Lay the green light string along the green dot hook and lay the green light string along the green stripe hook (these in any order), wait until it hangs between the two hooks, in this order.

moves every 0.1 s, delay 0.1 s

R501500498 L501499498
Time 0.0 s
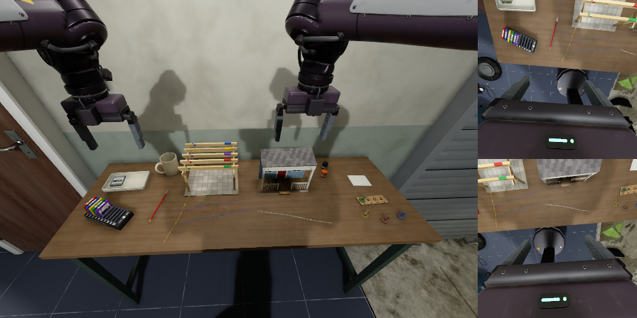C540 R541568350500600500600500503110e573500280 L423571345500600500600500503110e411502270

R501500498
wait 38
R498502498502499501460 L503505500501502500460
R495505498504497502460e508501499 L506512501501504500460e500503504
R491509498506495503460e513503498 L510520501501506500460e498505505
R487512498507493504500 L514527502501508499500e495510508
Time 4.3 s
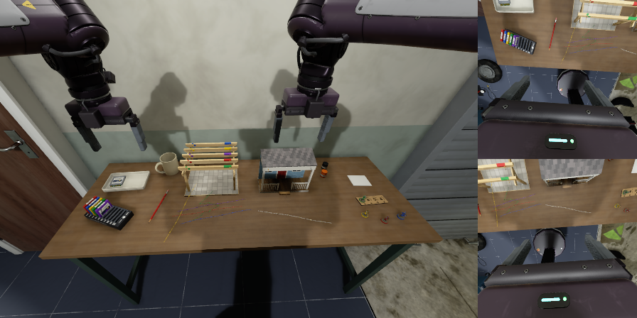C540 R540569350499600503600501506110e576501279 L424574346500600501600500500110e411503270

R483516497510491505471 L517534504502510499500e493514511
R480518497512489506500 L519540506503512499460e493516513
R479519497512488506500 L521543506503513499460e492522516
R479519497512489507500 L521543506503513498465e491528519
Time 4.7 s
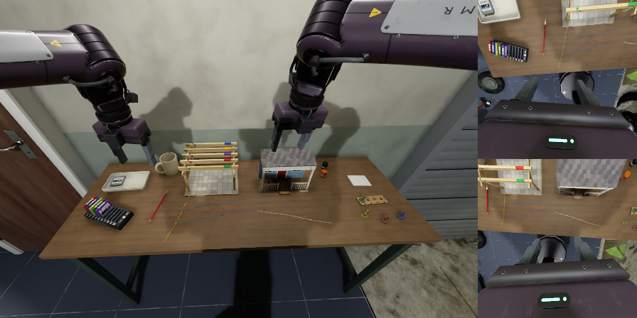C540 R533576349491598516598506520067e587504278 L431589348501600503599499485070e407508274

R478519497512489507500 L520543506503513498500e493531520
R478519497512488506500 L520542506503513499500e496531520
R478519497512488506500 L520542505503513499500e499532520
R479519497512489507500 L520542505503513499500e503529519
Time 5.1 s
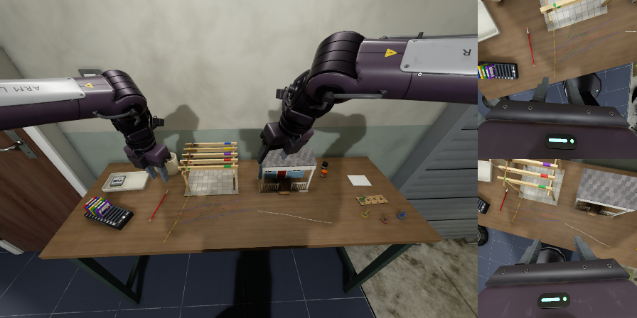C540 R523585349478593531592509538067e595510278 L440608351504600506594498465035e404520282

R479519497513489507500 L520543505503513499500e505529518
R479519497513489506500 L521542506503513498500e508529518
R479520497512489506500 L521543506503513498500
R479519497512488507500 L520542506503513499500
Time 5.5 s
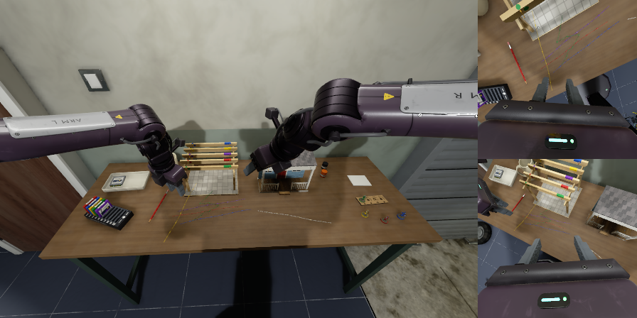C540 R513594348463583543583508555067e600517279 L449627354507599508585498447035e405533289

R479519497512488507500 L519542506503513499500
R480519497512489506500 L520541505503513499500
R482516497510491505500e505527511 L517536504502511499500
R485513497508492504500e506529509 L514528504502509499500e512523510
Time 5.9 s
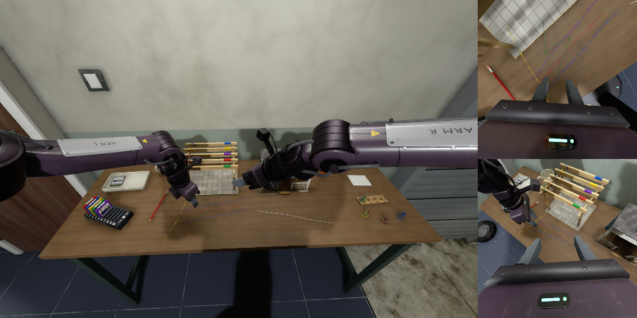C539 R504601350447570548571504571067e605524287 L459645360511599510574499432035e413542297

R491508498506495503500e504520506 L509518502502506499500
R494504499504497502500 L505510500501503500500
R495502498503497501500 L502506500501502500500
R497503498502498501500 L502506499501502500500
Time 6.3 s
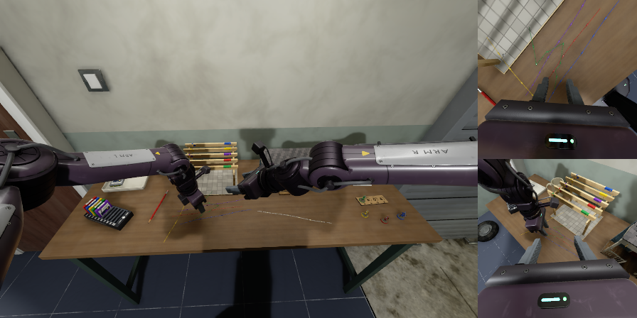C540 R499607347441563551566501576067e605534285 L462656358513599511566500424035e415550297

R498502499 L502503499
hold
hold
hold
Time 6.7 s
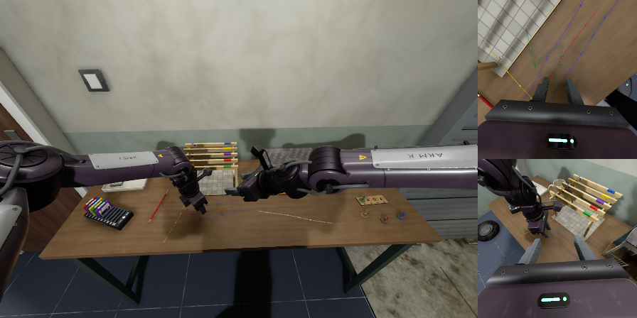C540 R498608347440561551564500577067e605536286 L463658359513599511564500423035e416551298

hold
hold
R500498498
L499499498
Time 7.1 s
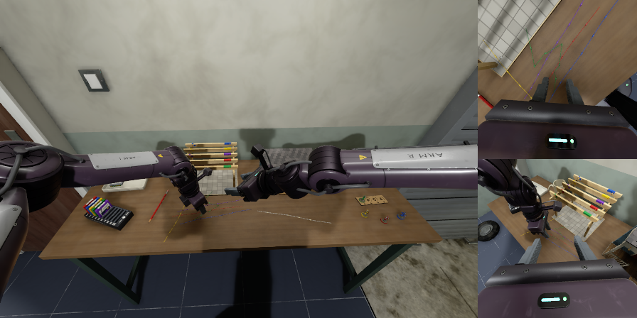C540 R498608347440561551564500577067e605536286 L463658359513599511564501423035e415551298

hold
R499499498
L500499499
hold
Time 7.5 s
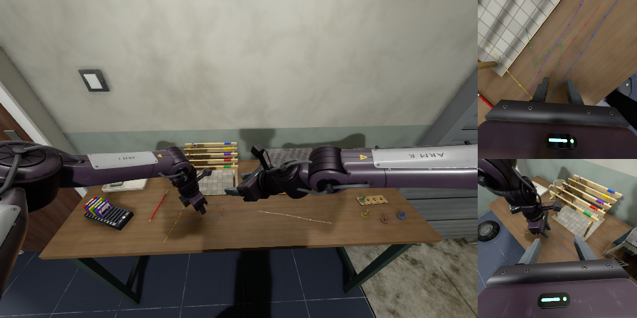C540 R498608347440561551564500577067e605535285 L463658359513599511564501423035e415551298

hold
hold
hold
hold
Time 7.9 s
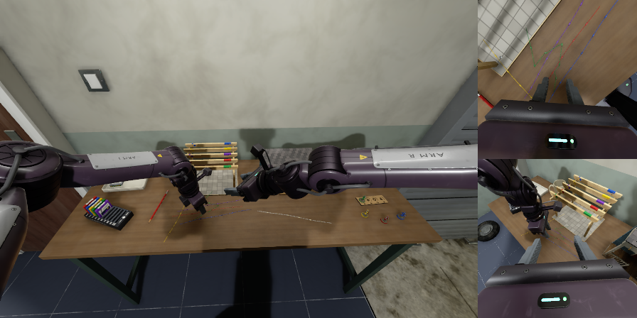C540 R498608346440561551564500577067e605535285 L463658359513599511564501423035e415551298

hold
hold
hold
hold
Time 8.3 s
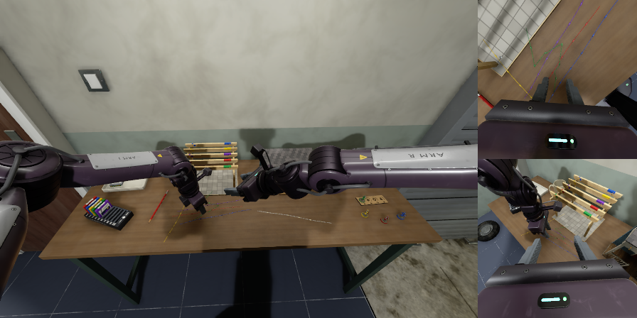C540 R498608346440561551564500577067e605535285 L463658359513599511564501423035e415551298

hold
hold
hold
hold
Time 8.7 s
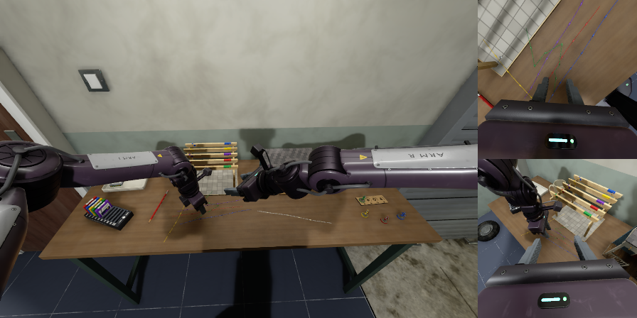C540 R498608346440561551564500577067e605535285 L463658359513599511564501423035e415551298

hold
hold
hold
hold
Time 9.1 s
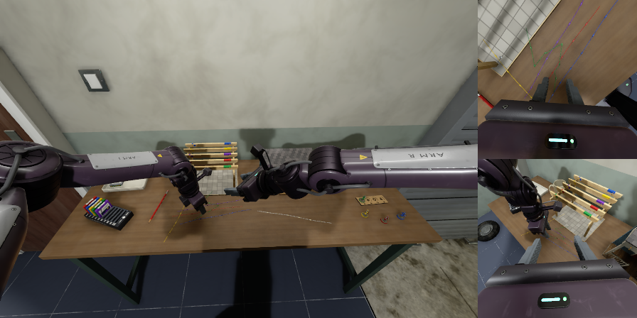C540 R498608346440561551564500577067e605535285 L463658359513599511564501423035e415551298

hold
hold
hold
hold
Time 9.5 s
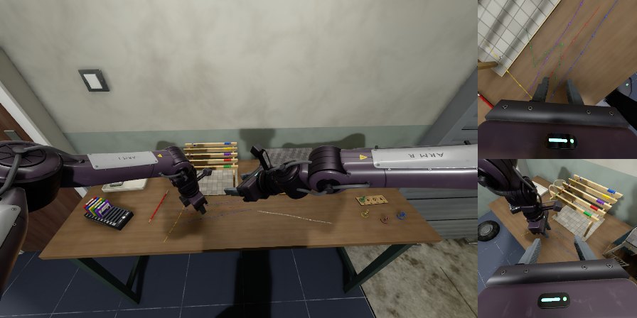C540 R498608346440561551564500577067e605535285 L463658359513599511564501423035e415551298

hold
hold
hold
hold
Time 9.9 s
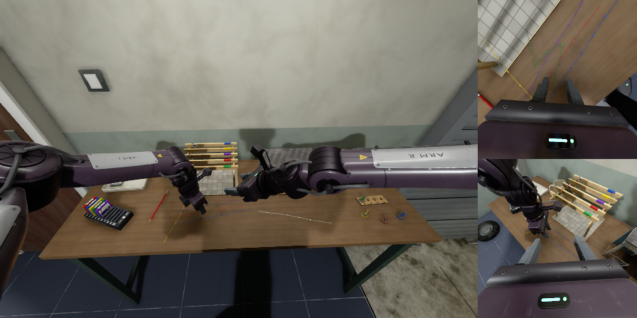C540 R498608346440561551564500577067e605535285 L463658359513599511564501423035e415551298

hold
hold
hold
hold
